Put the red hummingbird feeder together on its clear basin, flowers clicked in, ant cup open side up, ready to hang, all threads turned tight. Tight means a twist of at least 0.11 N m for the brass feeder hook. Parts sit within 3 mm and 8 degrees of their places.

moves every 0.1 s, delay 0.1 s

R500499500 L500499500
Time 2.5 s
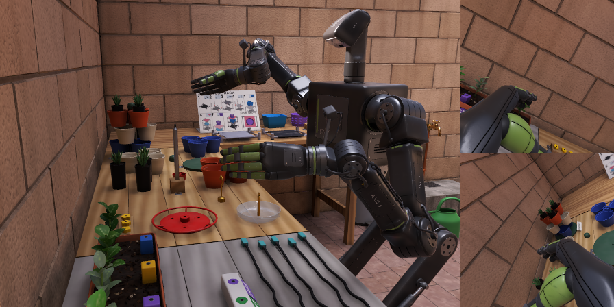C513 R472521601409524467469509594096t515488623i521606624m504606625r487607622l472604602e531493664 L508554461427530562569529566096t515512623i521394624m504394625r487393622l472396602e608603467

Lm500502500
Li498500500m500519499r500511501l500502501
Li496500500m500544485r500542494l502524507
Li495500500m502556462r502564467l506554496
Li496500500m502543456r503553448l507562468
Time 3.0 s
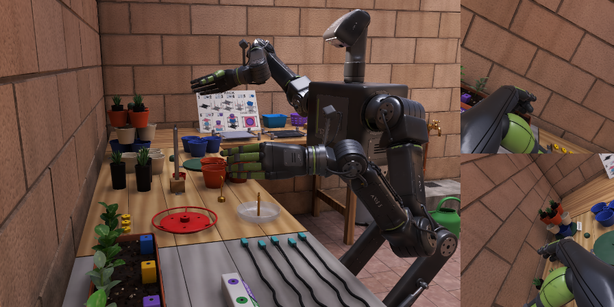C513 R472521601409524467469509594096t515488623i521606624m504606625r487607622l472604602e531493664 L508554461427530562569529566087t515512623i518395624m504426619r487420621l473409608e608603467

Lm502520467r502526452l504540454
Ll502514464
Lm500502493r500500492
Lm500500495l501500497
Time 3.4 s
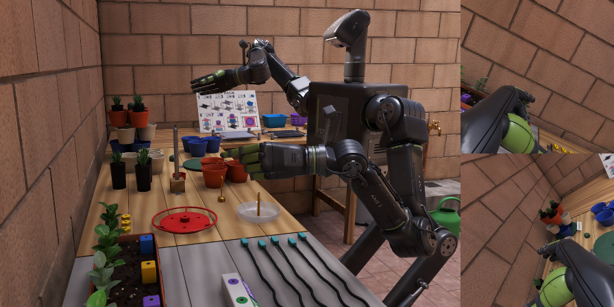C513 R472521601409524467469509594096t515488623i521606624m504606625r487607622l472604602e531493664 L508554461427530562569529566071t515512623i515395624m506457578r490460568l478462565e608603467

R501497500 L501497500r500499499l501500498
R501491500e500492500 L501491500l501500498e500492500
R501483500e500483500 L501483500e501484501
R500477500e500478500 L500477500l500500498e500478500
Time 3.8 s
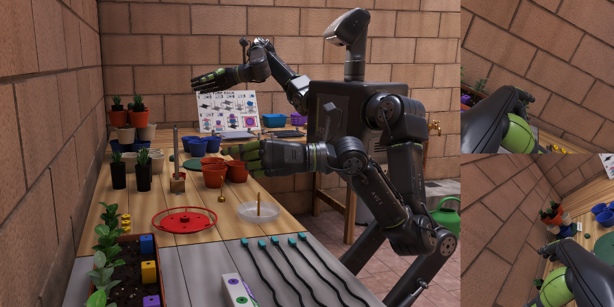C513 R472518601409524467469509594096t515488623i521606624m504606625r487607622l472604602e531492664 L508552461428530562569529566072t515512623i515395624m506456574r490460567l479462562e608602466

R500473500e502478501 L500473500e498476497
R501475500e502479501 L500475500e498478498
R501479500e501480500 L501479501l500499499e500480500
R501481500e500480500 L501481501e501481501
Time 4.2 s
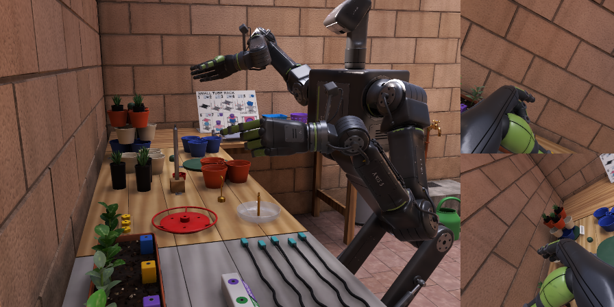C513 R472507601409524467469509594096t515488623i521606624m504606625r487607622l472604602e531480664 L508540461428530562569529566072t515512623i515395624m506456574r490460566l479462560e607590466

R501479501e500480500 L501480500e500480501
R501479501e500480500 L500479500e500479500
R500479500e500480500 L500479500e500479500
R500481500e499480499 L501481500e501481501
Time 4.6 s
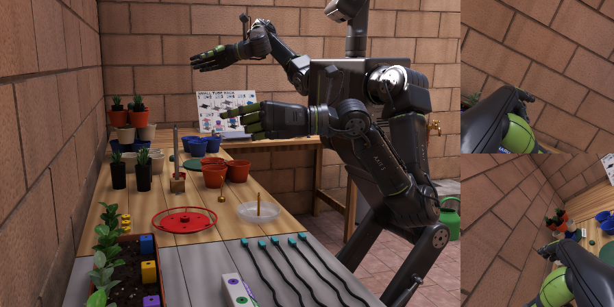C513 R472499601409524467469509594096t515488623i521606624m504606625r487607622l472604602e532473664 L508532461428530562569529566072t515512623i515395624m506456574r490460566l478461560e607583466

R501487500e497482499 L501486500e503483504
R502494500
hold
hold
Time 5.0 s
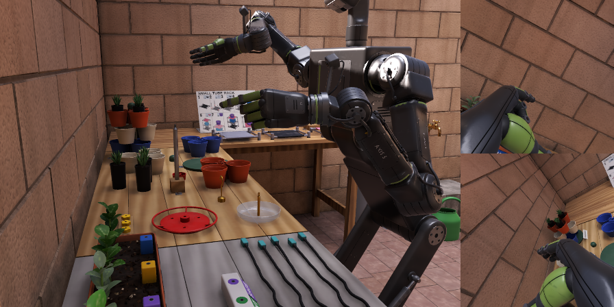C513 R472495601409524467469509594096t515488623i521606624m504606625r487607622l472604602e531466664 L508528461428530562569529567072t515512623i515395624m506456574r490460566l478461560e608577467

hold
hold
L500504508499501499500t500494502i500512502
L498511517497503497500t500488501i500517501
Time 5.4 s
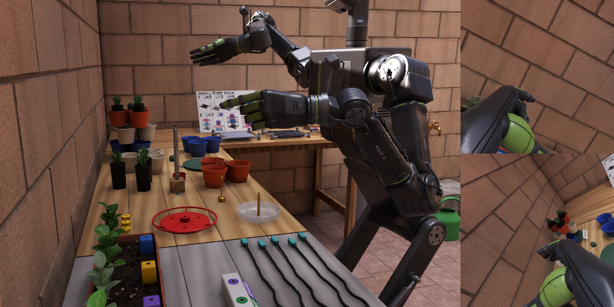C513 R472495601409524467469509594096t515488623i521606624m504606625r487607622l472604602e531467664 L508528461428530562569529566071t515512623i515395624m506456574r490460566l478461560e608577467

L496518527496504496500i500515501
L495523534495505495500t500489500i500511500
L495527539495506494500t500490500i500513500
L494528541494507493500t500487500
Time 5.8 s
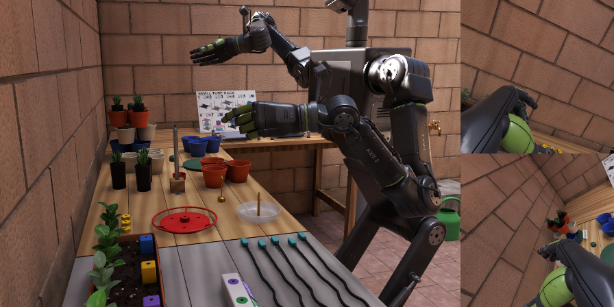C513 R472494601409524467469509594096t515488623i521606624m504606625r487607622l472604602e531466664 L506539476435540565576528559046t515497624i515416626m506456574r490460566l478461560e610580471

L494529542494507493500t500488500i500504500
L494529541494506493500t500490500i500503500
L494529541494506493500i500510499m500500499r500500499l501500499
L494529542494507493500t500499500i500502500m501500500l501500500e492507516
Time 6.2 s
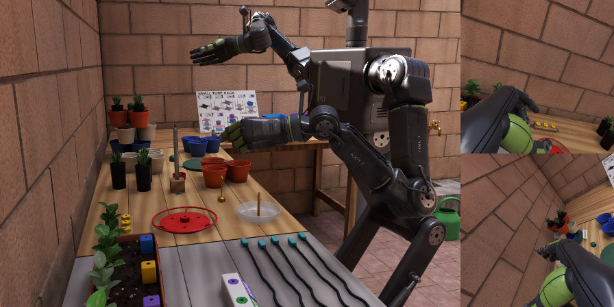C513 R472494601409524467469509594096t515488623i521606624m504606625r487607622l472604602e531466664 L503551492445551567583525550031t515485625i515422625m506456574r490459566l478461560e609582474

R501499500 L494529542494507493500t500495499i500506499l500500499
L494529541494506493500t500499500i500496501m500500501l500501500
L494529541494506494500i500497500l500501500
L494529541494507494500r500500501l501500500
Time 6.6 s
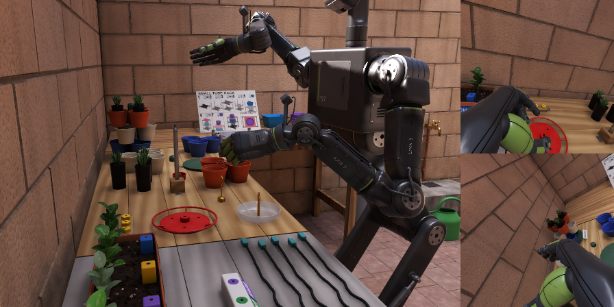C513 R472495601409524467469509594096t515488623i521606624m504606625r487607622l472604602e531466664 L500566513459563566591519538026t515482624i515425626m506457574r490460566l479461559e605585483

L494529541494507493500
L493528541494506493500
L493528541494506493500e484499507
L494529542494507493500e482495497
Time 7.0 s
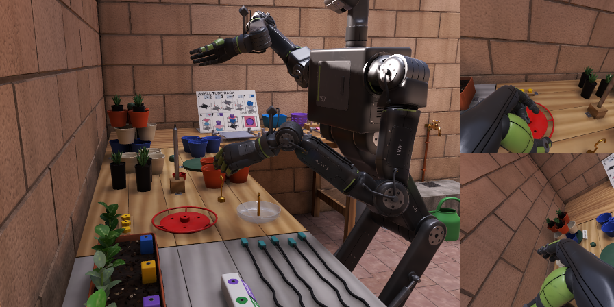C513 R472495602409524467469509594096t515488623i521606624m504606625r487607622l472604602e531466664 L498580531473572564596512527028t515483625i515424625m506457574r490460566l479461559e598586489

L494529541494506493500e478492492
L494529540494506494500e475492496
L494528538494506494500e473492499
L495525535495506494500e476494507
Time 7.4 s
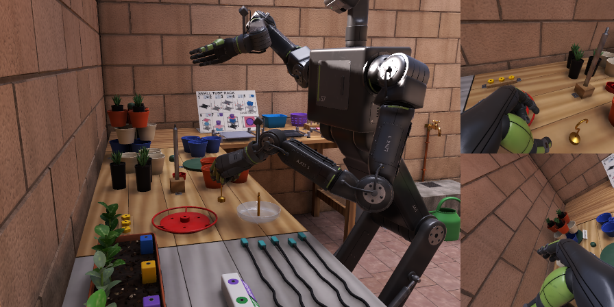C513 R472495602409524467469509595096t515488623i521606624m504606625r487607622l472604602e531466663 L495593549486580558598504517028t515483625i515424625m506457574r490460566l479461559e588583488

L497519527496504496500e483497512
L498512519498503497500e490499512
L500505509
L501501502
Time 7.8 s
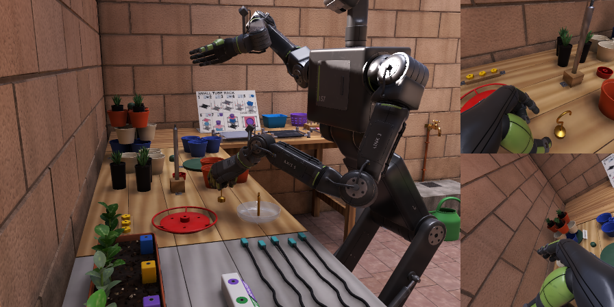C513 R472495602409524467469509594096t515488623i521606624m504606625r487607622l472604602e531466663 L494600558493583556599500512028t515483625i515424625m506457574r490460566l479461559e583582491

hold
hold
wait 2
L501498500
L502497499
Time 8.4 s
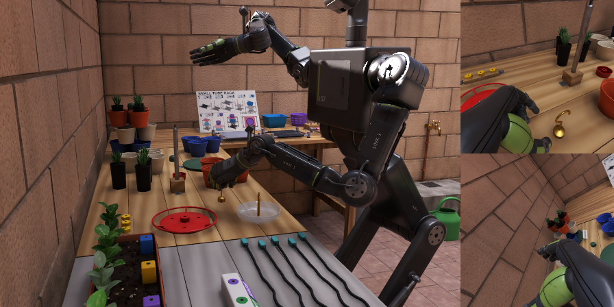C513 R472495602409524467469509594096t515488623i521606624m504606625r487607622l472604602e531466663 L494600558493583556599500512028t515483625i515424625m506457574r490460566l479461559e583582492

hold
hold
hold
L500505504
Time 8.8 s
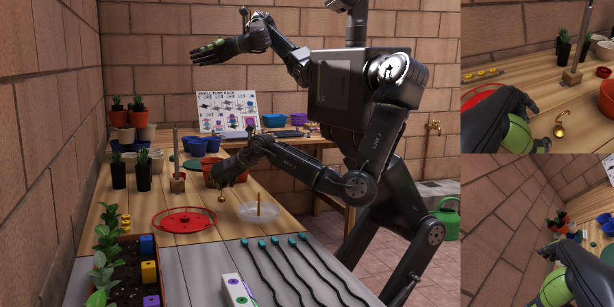C513 R472495602409524467469509594096t515488623i521606624m504606625r487607622l472604602e531466663 L494599558493583556599500512028t515483625i515424625m506457574r490460566l479461559e583582492

L500512509
L499519515
L498524517
L499524517
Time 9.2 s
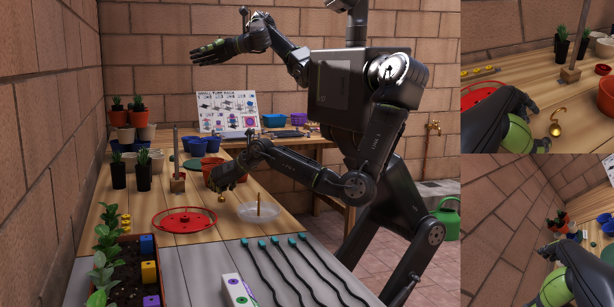C513 R472495602409524467469509594096t515488623i521606624m504606625r487607622l472604602e531466663 L493605562493583556599500512028t515483625i515424625m506457574r490460566l479461559e583583495

L500522514
L500516510
L500511506
L500505503
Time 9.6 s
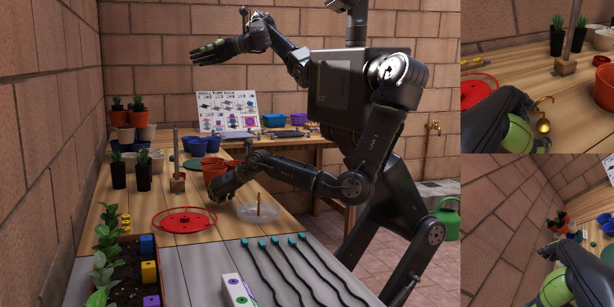C513 R472495602409524467469509594096t515488623i521606624m504606625r487607622l472604602e531466663 L493615568493583556599500512028t515483625i515424625m506457574r490460566l479461559e584584502

L501503501499500500500
Lt498500500
hold
hold
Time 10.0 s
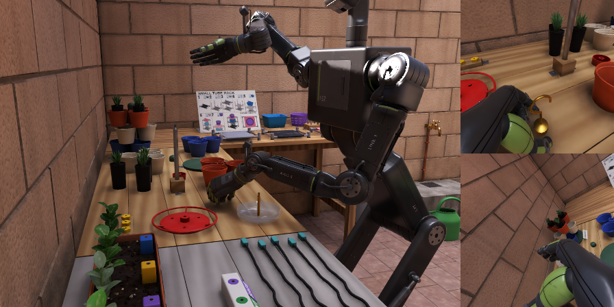C513 R472494601409524467469509594096t515488623i521606624m504606625r487607622l472604602e531466663 L492615569493583556599500512028t517483624i515424625m506457574r490460566l479461559e583584502

Ri499500500m500493500r500499500 L502502499t497500500
Ri497500500m500467494r500480501l501492504
Ri495500500m501444473r501448487l503463506 Lt497500500
Ri495500500m502448456r502436457l507439486
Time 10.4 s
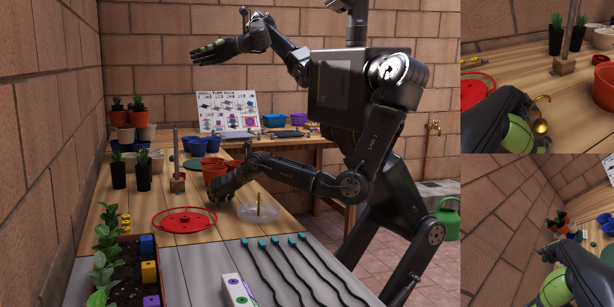C513 R472495602409524467469509594093t515488623i519606624m504586623r487596623l472600605e531466663 L492615569494583556599500512028t516483624i515424625m506457574r490460566l479461559e583584502

Rm502470459r502456447l507444457 Lt496500499
Rm501491477r502484459l505471452
Rm501498492r501498485l501495470 Lt496500500
Rm500499495r500500498l500501492
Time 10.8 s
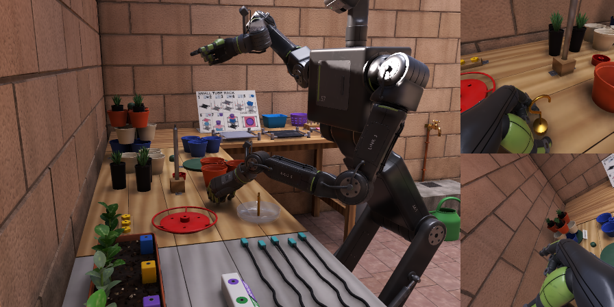C513 R472495602409524467469509594072t515488623i515605624m506544579r490540570l479538565e531466663 L492615569493583556599500512028t516483624i515424625m506457574r490460566l479461559e583584502

Rr500500498l501500498 Lt496500500
Rm500500497r500500498l500500498 Lt498495500i499504500
Rr500500498l500500499 L501500499t499495500
Rr500500498l500501499 L501499499i500504500
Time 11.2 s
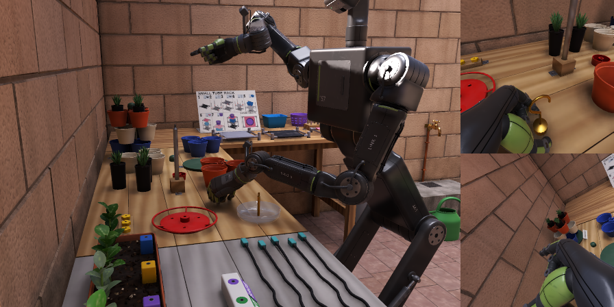C513 R472495602409524467469509594072t515488623i515605624m506544575r490540568l479539560e531466663 L493615569494583556599500512025t516481624i515426625m506457574r490460566l479461559e583584502

Lt499496500i500505500
Lt499496500
Lt499496500i500504500
Lt499496500i500505500
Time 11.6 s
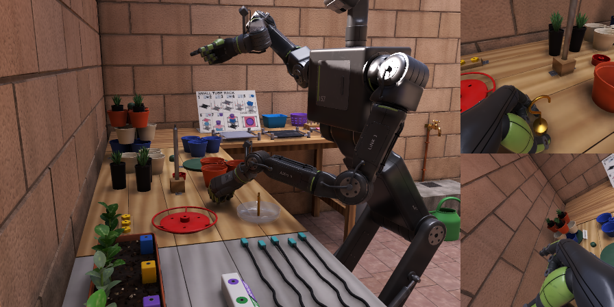C513 R472495602409524467469509594072t515488623i515605624m506544575r490540567l479539560e531466663 L492615569494583556599500512019t516478624i515430625m506457574r490460566l479461559e583584502

Lt499495500
Lt499495500i500505500
Lt499495500i500505500
L501499499t499494500i500505500
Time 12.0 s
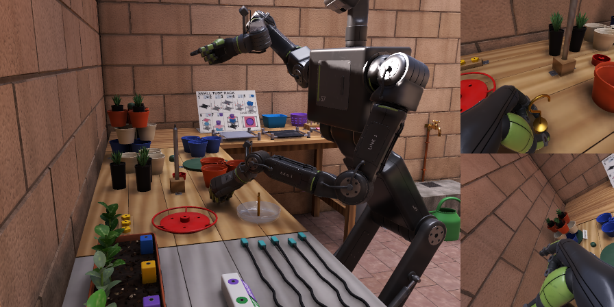C513 R472495602409524467469509594072t515488623i515605624m506544575r490540567l479539560e531466663 L493615569493583555599500512012t516473625i515435626m506457574r490460566l479461559e583584502

L501497499t499498499i500502499
L501494499t499490497i501508497m500500498r500500498l500500499
L501488499t501488496i502511496m500500497r500500497l500500497
L502481493500499500500t501490498i501508498
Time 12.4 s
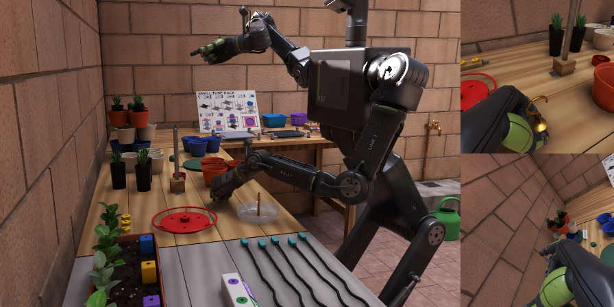C513 R472495602409524467469509594072t515488623i515605624m506544575r490540567l479539560e531466663 L493613569494583555599500512010t515472624i515436625m506456574r490460566l479461559e584584502

L506476479500498500500i501508498m500500497r500500497e502499483
L509476464500497500500t501490497i501510497m500500497r500500497l501499497e508499472
L512481453501496500500t501488496i502512496m500500497e515498468
L514487448501495500500t501486496i502514496m500500497r500500497e521497466
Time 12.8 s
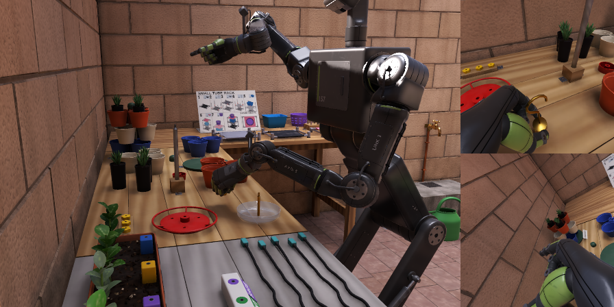C513 R472495602409524467469509594072t515488623i515605624m506544575r490540567l479539560e531466663 L495604558491583555599500516010t516471624i515436625m506456570r490460562l479460555e585584495

L514489447500495500500t501484495i502516495m500500497r500499497l500500498e522496466
L514490448500495500500t502482494i503518494m500500497l500500498e522494466
L513490448500495500500t502481494m500500497r500499497l500500498
L513489447500495500500m500500497l500499498
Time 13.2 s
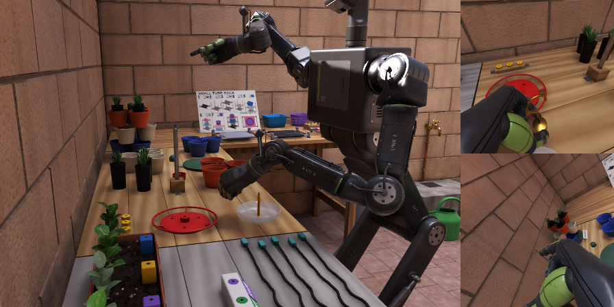C513 R472495601409524467469509594072t515488623i515605624m506544575r490540567l479539560e531466663 L501600535487583554597500523009t516471624i515437625m506456566r490459559l479460553e595582480

L514489447500495500500r500499498
L514490447500495500500
L513490448500495500500m500499499r500499499l500499499
L513489448500496500500
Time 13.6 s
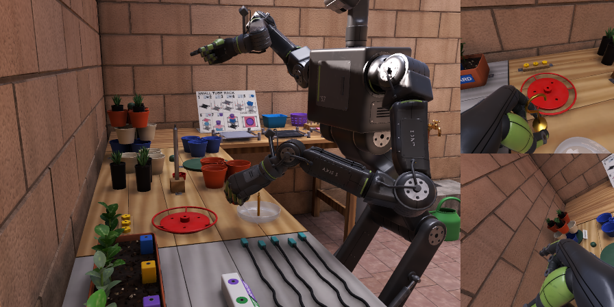C513 R472495601409524467469509594072t515488623i515605624m506544575r490540567l479539560e531466664 L506596512483583553595500531009t516471624i515437625m506456564r490458557l478459551e605577467

L514489447500495500500
L514489447500495500500
L514490448500495500500
L513489448500495500500
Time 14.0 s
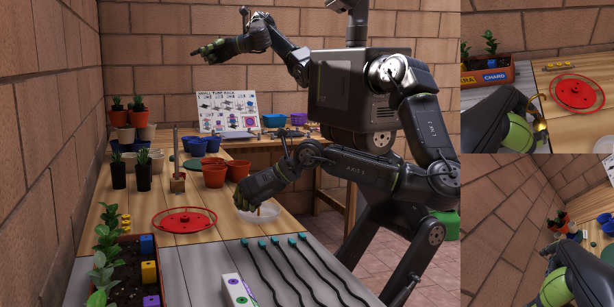C513 R472494601409524467469509594072t515488623i515605624m506544575r490540567l479539560e531466664 L511592489479583552593500538009t516471624i515437625m507455563r490458556l478458551e616567455

L513489448500495500500
L513489448500495500500
L513490448500495500500e519469483
L513490449500495500500
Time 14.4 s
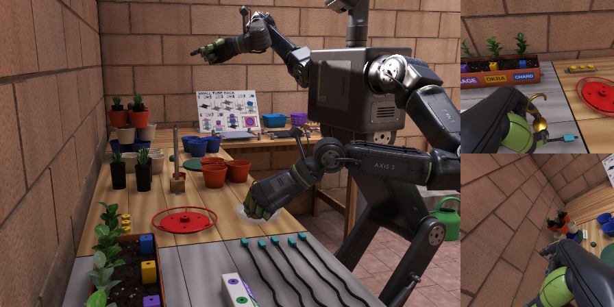C513 R472494601409524467469509594072t515488623i515605624m506544575r490540567l479539560e531466664 L518587463475583550589499545009t516471624i515437625m507455563r490458556l478458551e628552444

L512489451499495500500
L511490457499496500500
L509493468500497500500
L506495479500498500500
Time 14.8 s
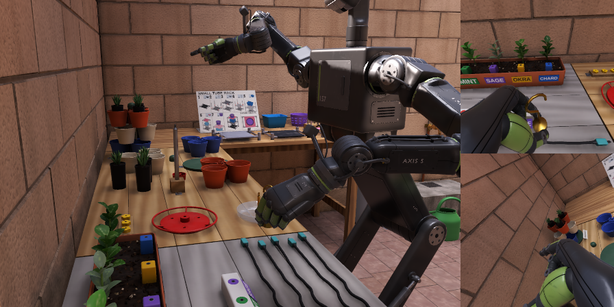C513 R472494601409524467469509594072t515488623i515605624m506544575r490540567l479539560e531466664 L522584444472583548586500551009t516471624i515437625m507455563r490458556l478458551e633543441

hold
hold
L500499501
hold
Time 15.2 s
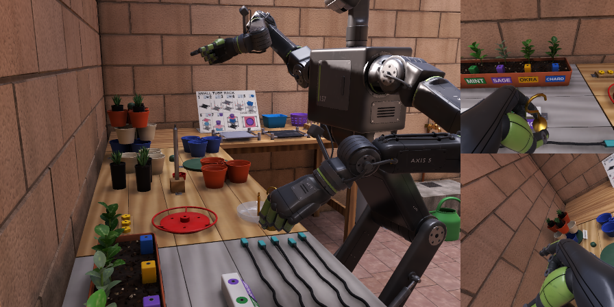C513 R472494601409524467469509594072t515488623i515605624m506544575r490540567l479539560e531466664 L523584442472583548586500551009t516471624i515437625m507455563r490458556l478458551e633542440

hold
hold
hold
L500499502
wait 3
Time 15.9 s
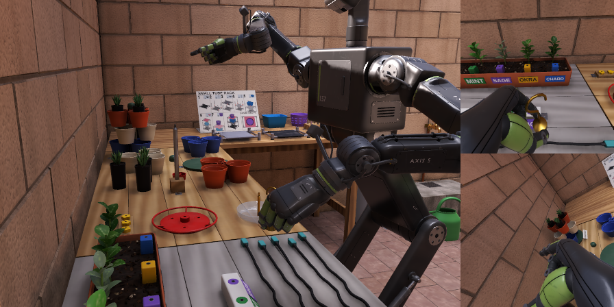C513 R472494601409524467469509594072t515488623i515605624m506544575r490540567l479539560e531466664 L522584442472583548586500551009t516471624i515437625m507455563r490458556l478458551e633542440

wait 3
R500500502
R499503503498500499500
R499507504495501497500e501503504
R498511506492501494500e504504506
R496516507489501492500e505507509
